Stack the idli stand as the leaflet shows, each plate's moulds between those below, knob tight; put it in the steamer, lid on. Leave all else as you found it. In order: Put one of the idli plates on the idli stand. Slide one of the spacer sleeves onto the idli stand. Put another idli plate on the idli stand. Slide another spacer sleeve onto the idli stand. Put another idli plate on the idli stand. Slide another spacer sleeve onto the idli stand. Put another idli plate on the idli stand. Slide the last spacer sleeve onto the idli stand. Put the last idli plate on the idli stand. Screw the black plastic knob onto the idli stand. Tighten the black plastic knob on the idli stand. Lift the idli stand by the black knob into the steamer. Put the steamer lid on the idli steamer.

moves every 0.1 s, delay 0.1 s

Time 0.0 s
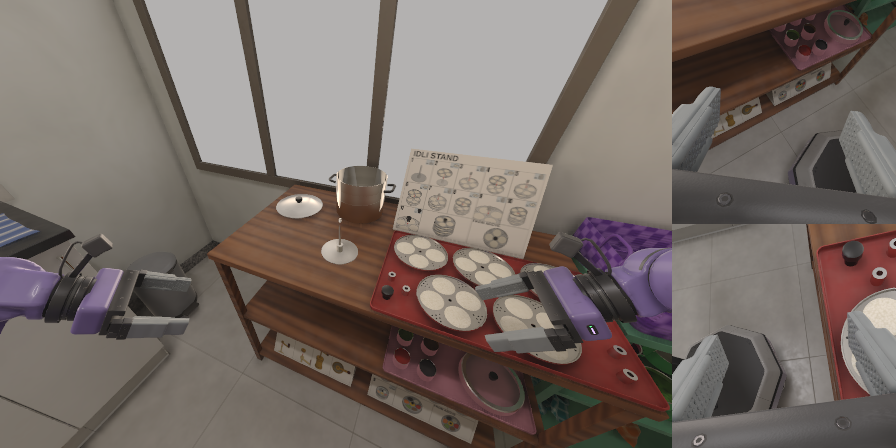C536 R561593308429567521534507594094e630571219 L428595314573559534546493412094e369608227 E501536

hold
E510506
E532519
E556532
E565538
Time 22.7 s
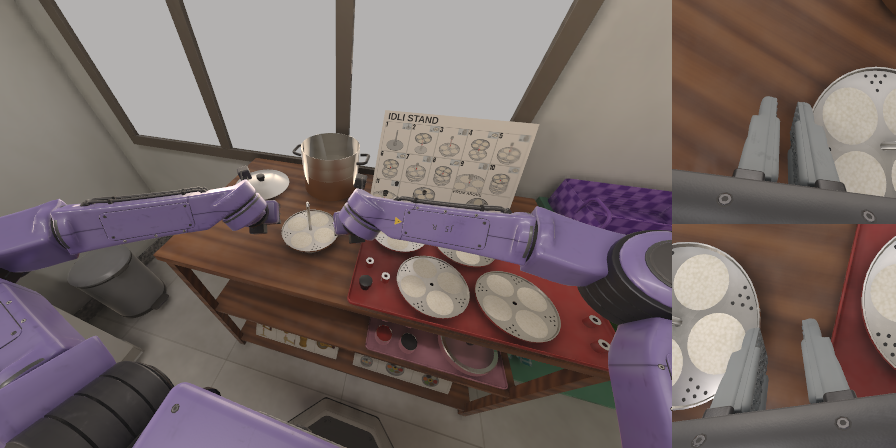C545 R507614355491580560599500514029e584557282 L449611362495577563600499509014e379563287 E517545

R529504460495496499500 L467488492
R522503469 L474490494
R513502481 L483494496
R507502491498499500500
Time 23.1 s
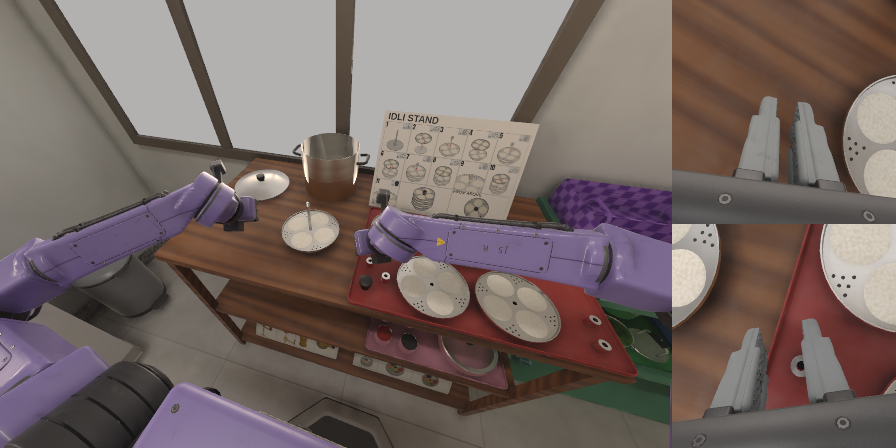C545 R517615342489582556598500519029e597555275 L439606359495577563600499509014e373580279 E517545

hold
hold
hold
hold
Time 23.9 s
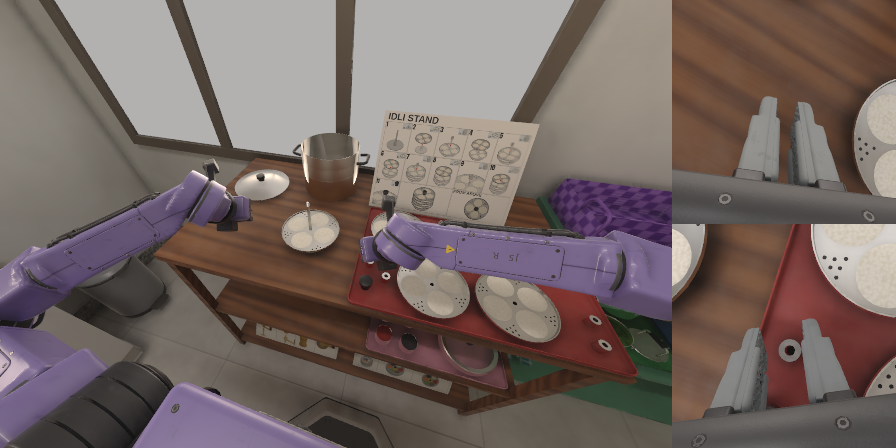C545 R519619339489583554598500520029e600557274 L437605359494577563600499510014e372583278 E517545

R500516500
R500515500
R500510500
hold
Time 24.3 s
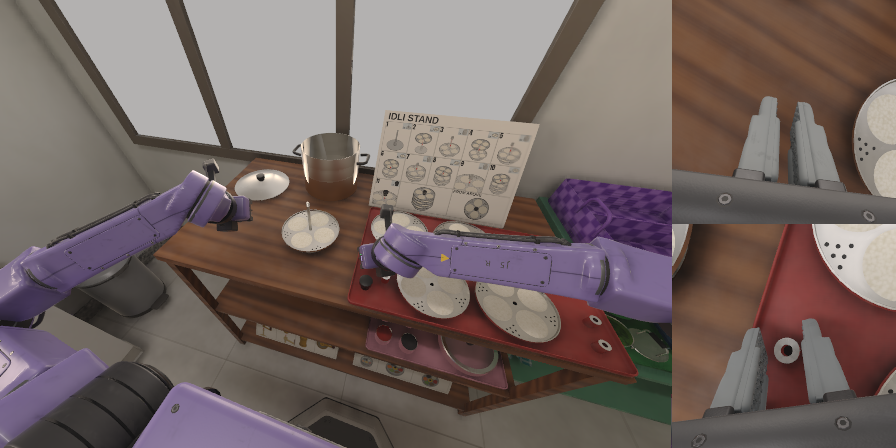C545 R519624340489583555598500520029e599559275 L437605359494577563600500510014e372583278 E517545

hold
R500500499500500500470
hold
R500500500
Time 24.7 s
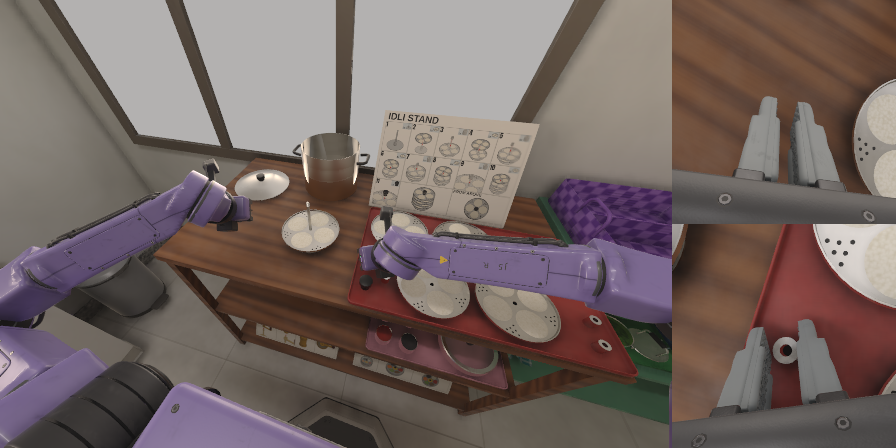C545 R519624339489583555598500520019e599559275 L437605359494577563600500510014e372583278 E517545

hold
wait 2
R499488501
R496477502
R485465509501496500500
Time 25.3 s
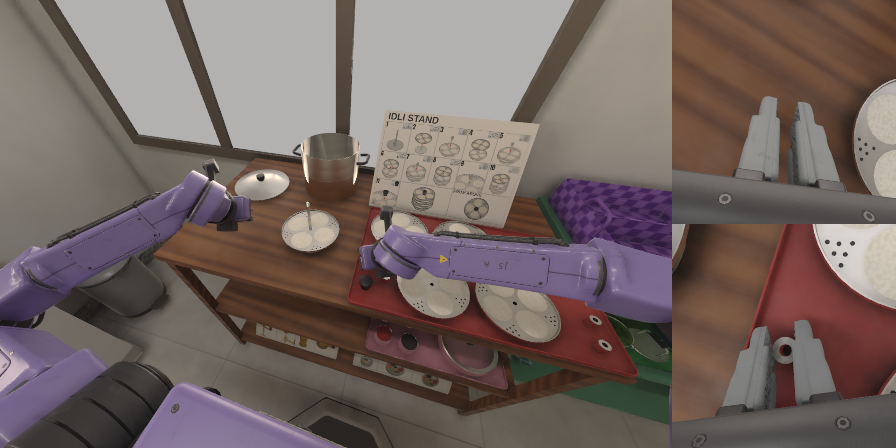C545 R519622340489583555598500520019e599558274 L437605359494577563600500510014e372583278 E517545

R473462516500492499500
R461461524500489500500
R455462528500487500500
R453463529501486501500
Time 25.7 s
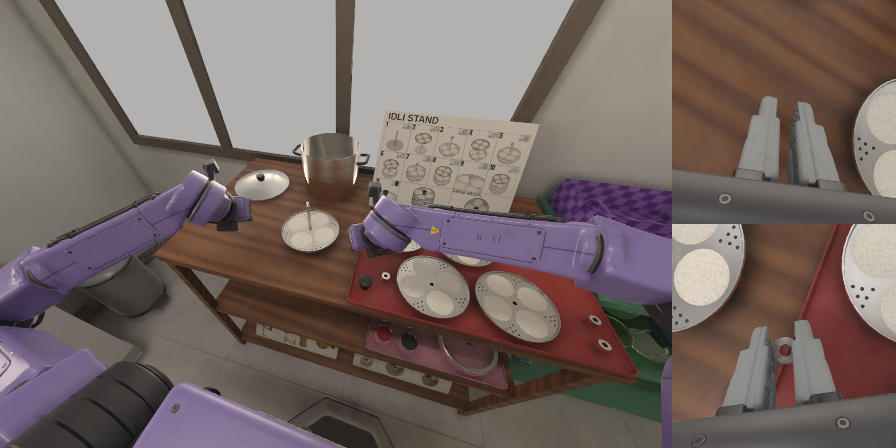C545 R508609346484583553596500529019e591554278 L437605359494577563600500510014e372583278 E517545

R452463529501486501500
R452463529501486501500
R452464529501486500500
R453466529501486500500
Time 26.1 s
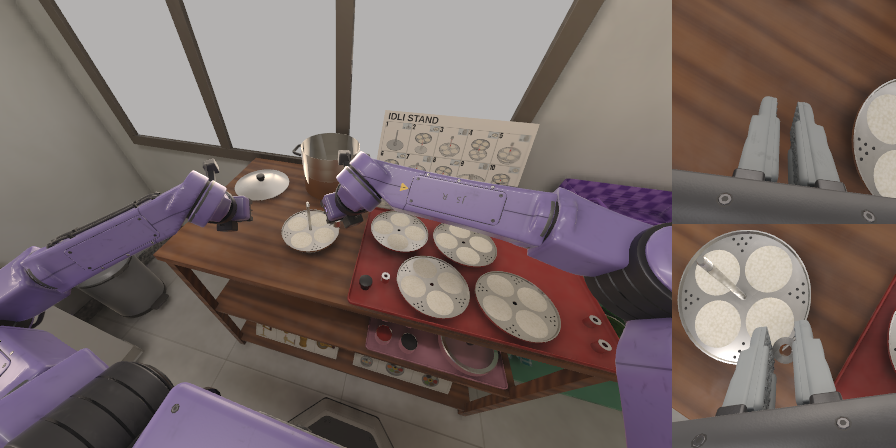C545 R493598356475583550590500544019e577553283 L437605359494577563600500510014e372583278 E517545

R455470528501487500500
R461477524501489501500
R470485519501492501500
R481493512
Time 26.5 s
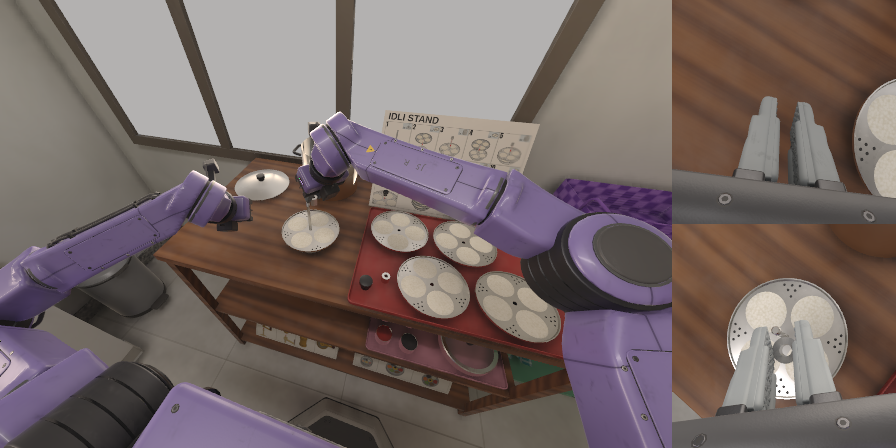C545 R479589364469583546583500556019e562554286 L437605359494577563600500510014e373583278 E517545

hold
hold
R500500500500500500500
R501500500
hold
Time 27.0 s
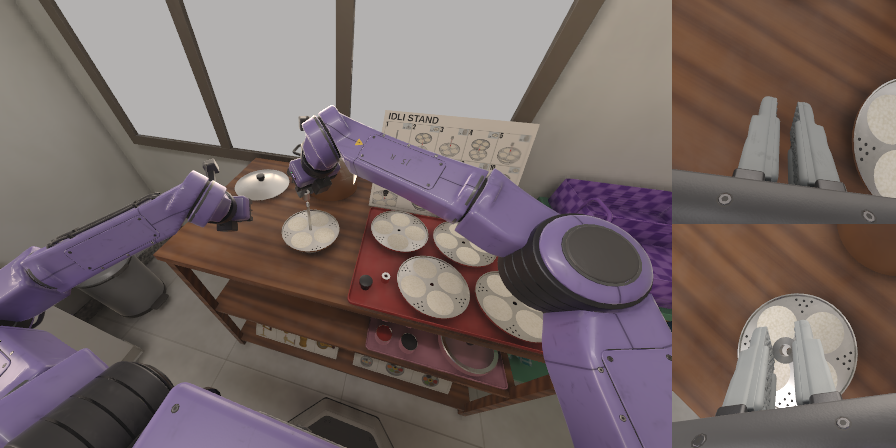C545 R477589365468583546582500557019e558554286 L437605359494577563600500510014e372583278 E517545

hold
R501505500
R502509499
R502513499
R501512499
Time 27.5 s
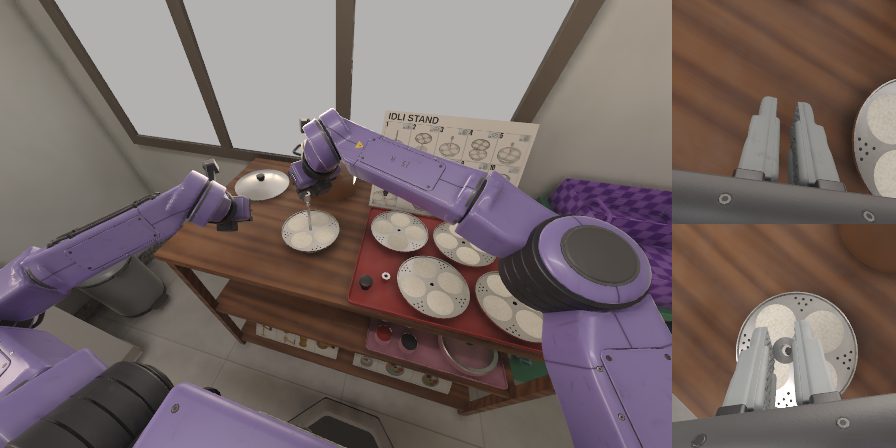C545 R477591365468583546582500557019e559555286 L437605359494577563600499510014e372583278 E517545

R500509500
hold
hold
hold
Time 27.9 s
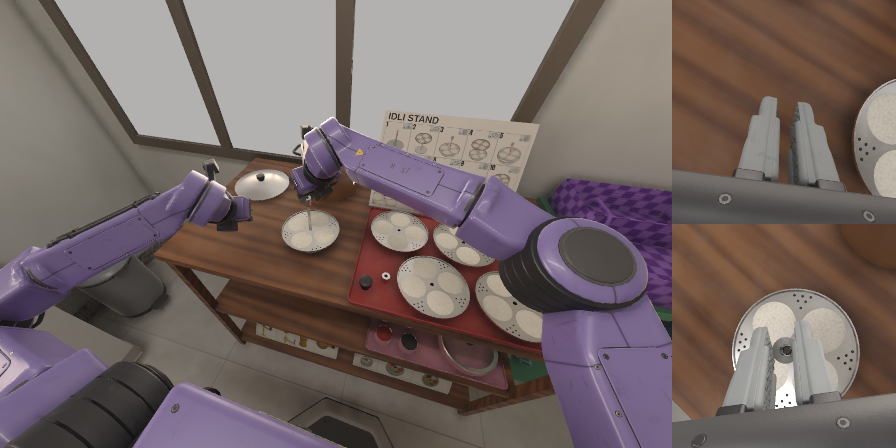C545 R477593365468583546582500557019e560556287 L437605359494577563600499510014e372583278 E517545

hold
R500512499
R500525499
R500540500
R500546500
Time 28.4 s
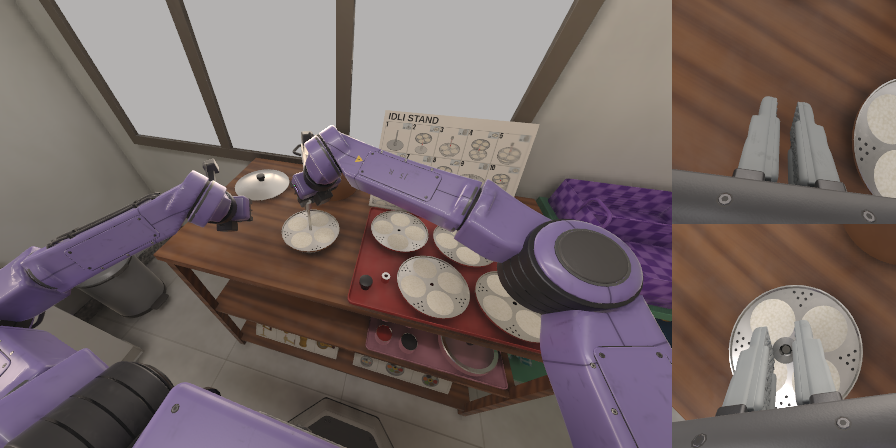C545 R477600365468583546582500557019e561559288 L437605359494577563600499510014e372583278 E517545

R501548500
R501544499
R501534499
R500523499500500500513
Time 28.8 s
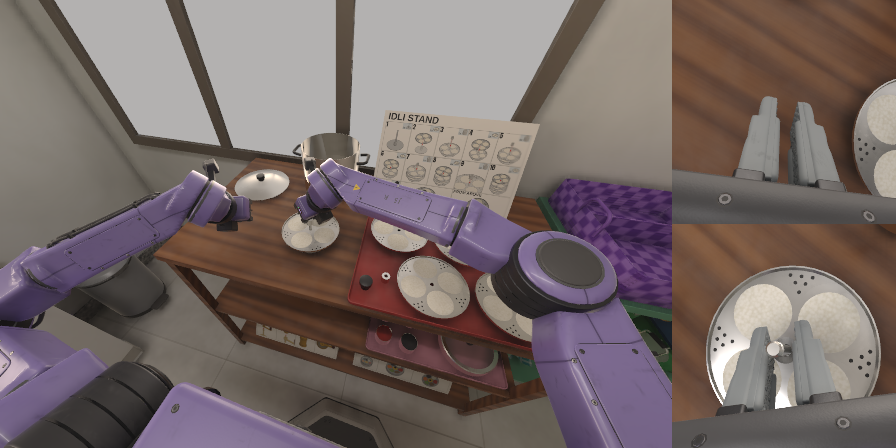C545 R477614365468583546582500557019e562565289 L437605359494577563600499510014e372583278 E517545

R500513500
hold
hold
hold
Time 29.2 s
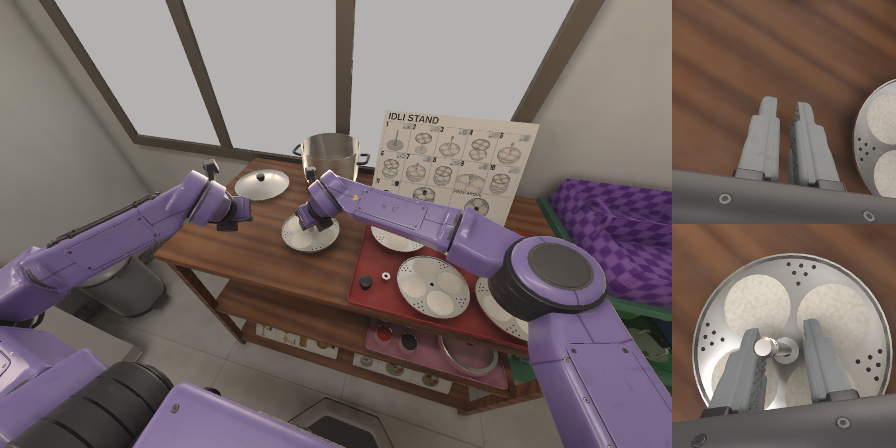C545 R477617365468583546582500557032e562567290 L437605359494577563600499510014e372583278 E517545

hold
R502488496
R505475492 L502500500
R511458485 L511500498500503500500
R515449479500501500482 L524500495499506500500
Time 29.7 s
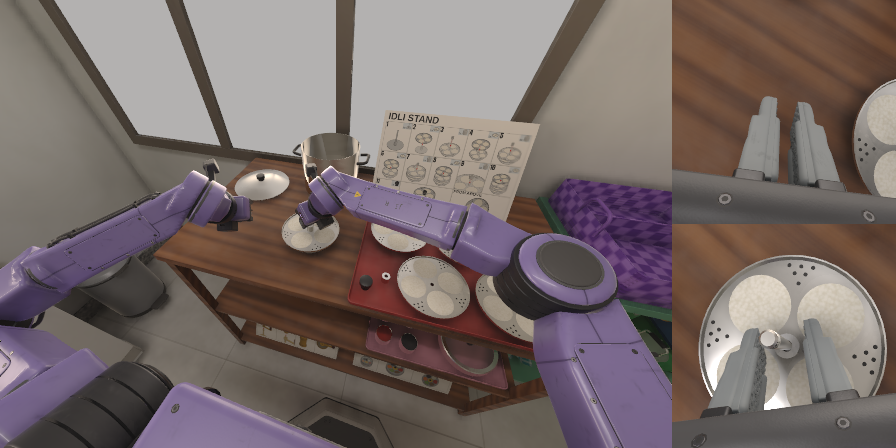C545 R479611363468583546582500557032e565563289 L437605359495577563600499509014e373582278 E517545

R520447478500506500500 L538500492499509501500
R524453480499512500500 L548500491498511501500
R532470480499518500500 L555501490498513501500
R541487477499522500500 L558502489498514500500
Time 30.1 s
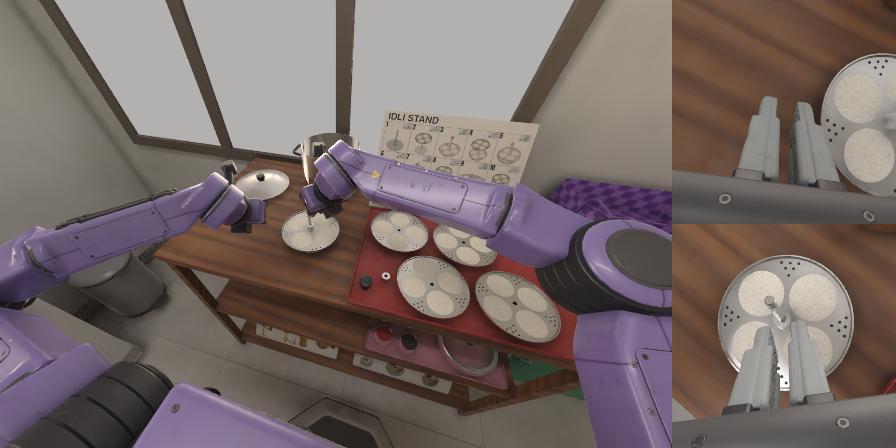C545 R486596356473583549588500548014e572553284 L451605357500578562600501498014e376569284 E517545

R550501474499524500500 L561503488498515500500e528457528
R555507471499525500500 L562502487497515500500e532462529
R557509470498525500500 L563502487497515500500
R557510469498525500500 L563502487497515500500
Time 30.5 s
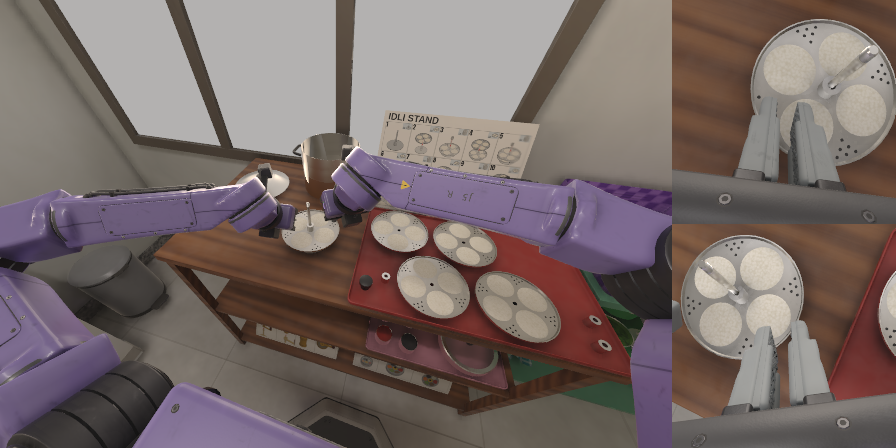C545 R503597348486583554597501523014e584548278 L470606353509580559598502482014e386555294 E517545

R557510469498525500500 L562502487498515500500
R558510469498525500500 L562501488498516500500
R558510469498525499500 L562501487498516500500
R558510468498525499500 L562501487498516500500
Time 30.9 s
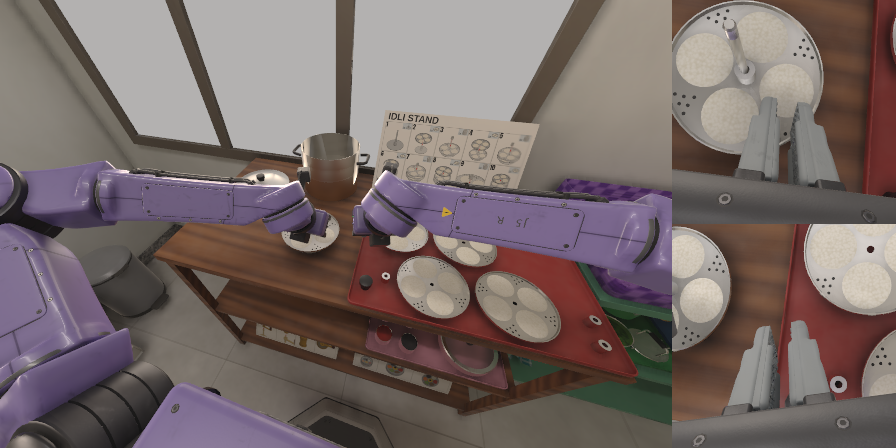C545 R519599339499584555600502499014e593545273 L488607350517581556595502468014e396548301 E517545

R558510468499525499500 L562502487498515500500
R558510468499525500500 L562502487498515500500
R558510467499525500500 L563502487497515500500
R557510467498525500500 L562501487497515500500
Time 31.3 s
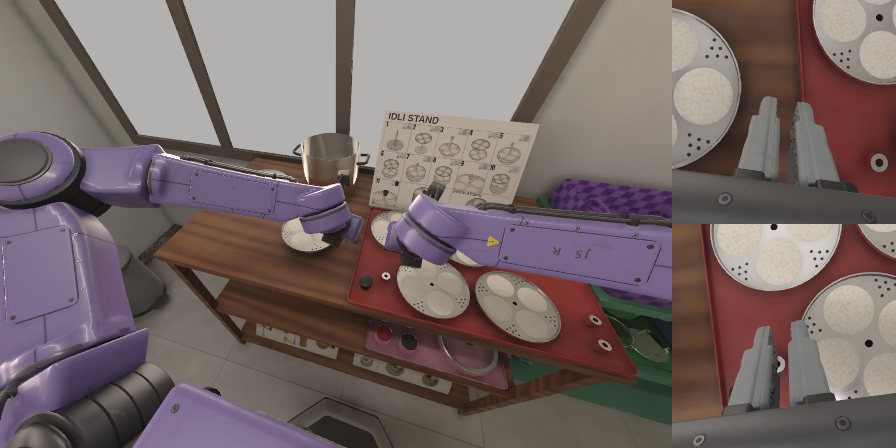C545 R540603328515584552595502469014e605544261 L510608345526583549587502451014e415543310 E517545

R557510467498525499500 L561501487498515500500
R557510467498525499500 L560501487498515500500
R555510467498524499500 L558501488498514500500
R553509468498523500500 L554501489498513500500
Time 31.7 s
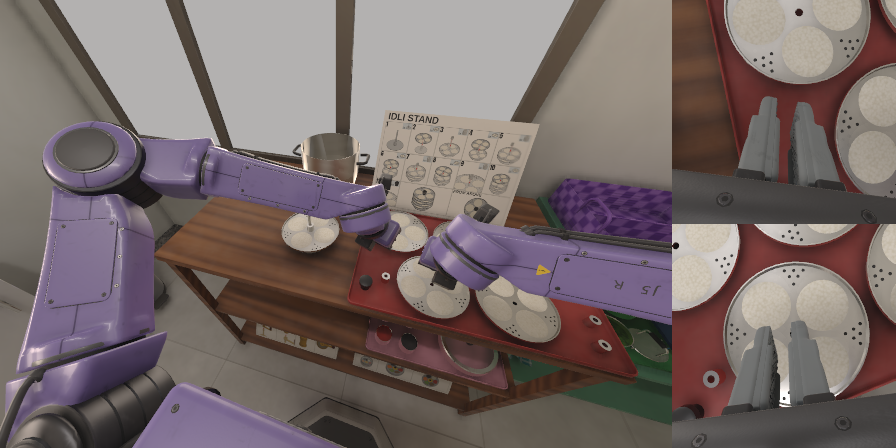C545 R558606317529585544583501445014e613545251 L530608341533585542578501438014e430543315 E517545

R545508473499520500500 L545501490499511500500
R535506479499516500500 L535501492499509500500
R521504487499510499500 L522500495499506499500
hold
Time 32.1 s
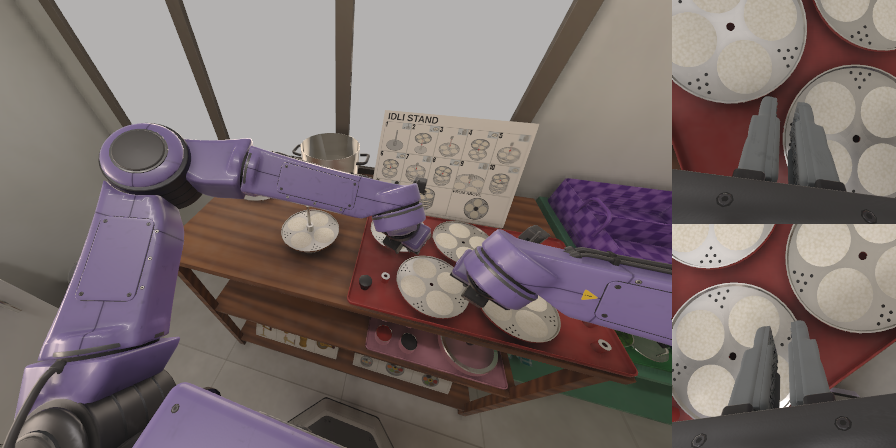C545 R570608310536585537571501430014e619547243 L542609339536585537571500430014e440544316 E517545

hold
hold
L500499500
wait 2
R500510499 L500510500
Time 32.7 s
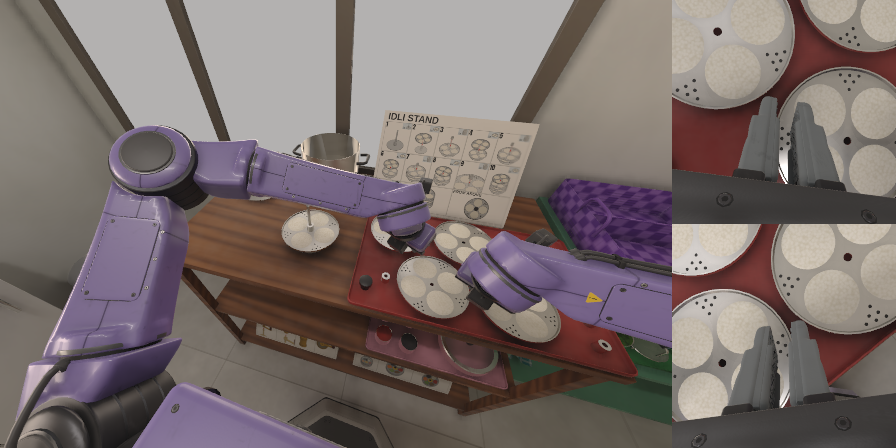C545 R571608310537585536570500429014e619547242 L544609339538585536570499429014e441545317 E517545

R500520498500501500500 L501520500500501500500
R500530498 L501529500
R500532498 L501531500
R500528498500501500500 L500527500500501500500
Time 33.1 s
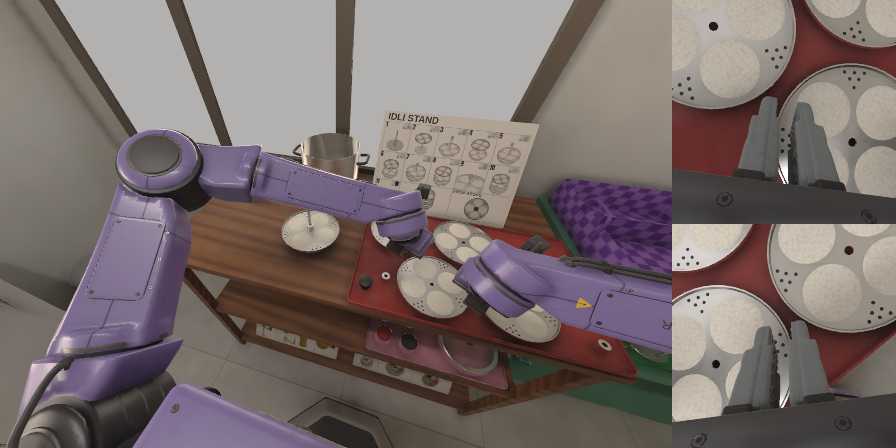C545 R572613309538585536570500428014e619548244 L544613339538585536570500428014e441547318 E517545

R500522498 L500522499
R500517499 L500517500
R500514499 L500514500
R500509500 L500509500
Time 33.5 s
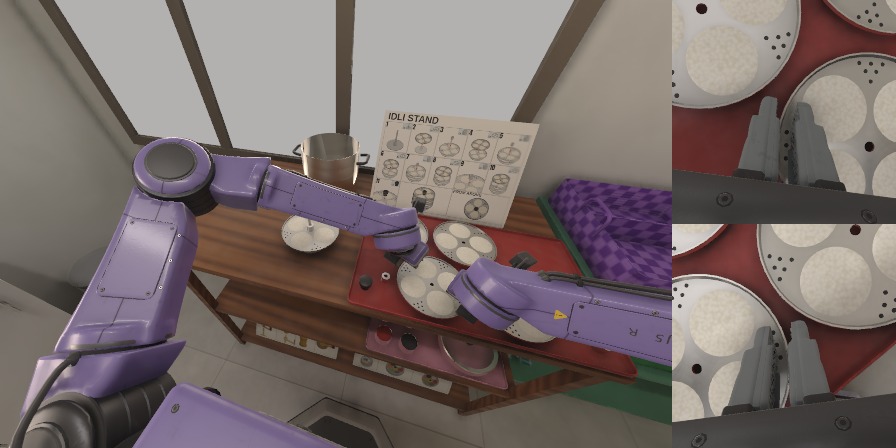C545 R572622309538585536569500428014e619551247 L544622339538585536569500428014e443550319 E517545

hold
hold
R500501500500500501486 L500501500500500500486
L500501500
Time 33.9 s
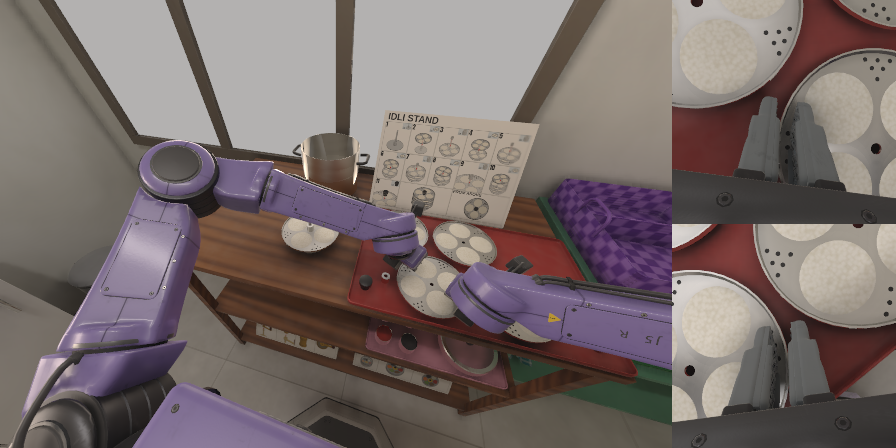C545 R572624309538585536569500428013e619552247 L544623339538585536569500428011e443551320 E517545

hold
hold
hold
hold
R499489500 L498488502
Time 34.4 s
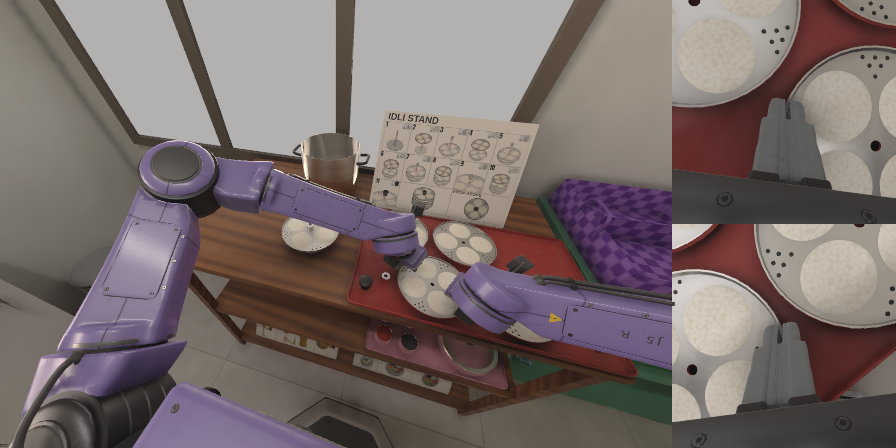C545 R572623309537585536569501427001e620552247 L544623338539585536569499427002e443551320 E517545

R495477501 L494476503
R484466507500498499500 L482465508501498501500
R471463512500497499500 L468462512501496500500
R460466518500495499500 L455465516501495500500
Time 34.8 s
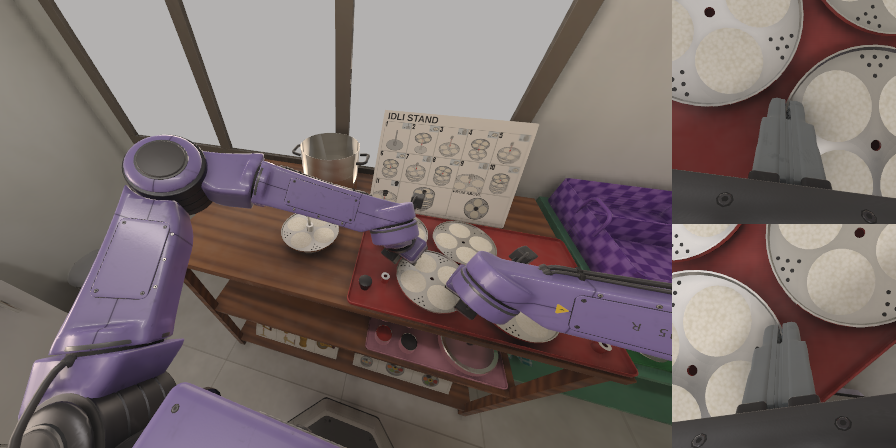C545 R568615311537585537570501428001e616548248 L540615340538585536569500428002e437547318 E517545

R454470521499495500500 L448469519500494500500
R452472523499494500500 L446472520500494500500
R451473523500494500500 L446473520500494501500
R451473522500494500500 L446473520500494501500
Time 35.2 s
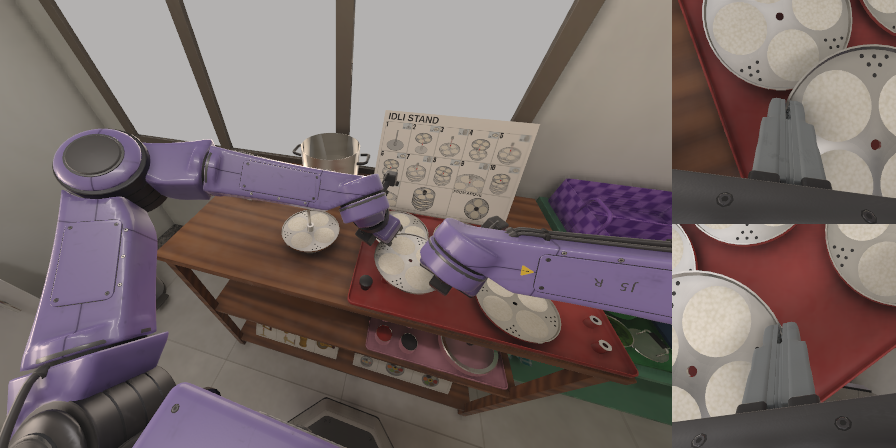C545 R553606318536585538573500432001e606541258 L523606345536585538573500432002e421545314 E517545

R450473522500494500500 L445473520500494501500
R451473523500494500500 L445473520500494500500
R451473523500494500500 L445473520500494500500
R451473523500494500500 L446473519500493500500
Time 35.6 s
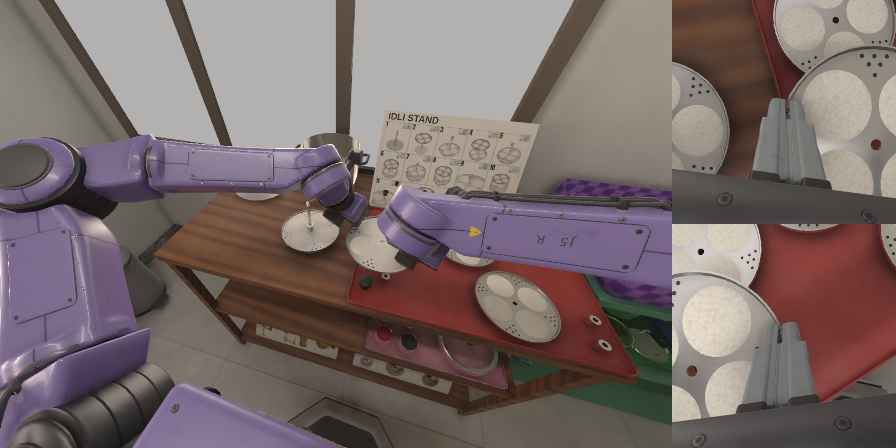C545 R539598325534585540577500436001e596538264 L508598350534585540576499436002e410545309 E517545

R452474521500494500500 L447473519500494501500
R458477518500495501500 L454476516501494501500
R467482515500496501500 L463481513
R480488509 L477488509501497500500
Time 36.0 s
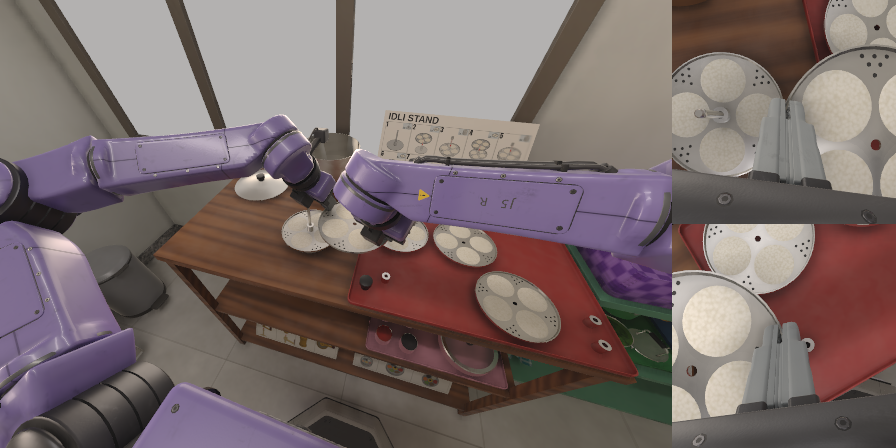C545 R524590331531585542580500440001e583535270 L492590355532585541580500440002e398548302 E517545

R490494504
L496497503
hold
R500499499
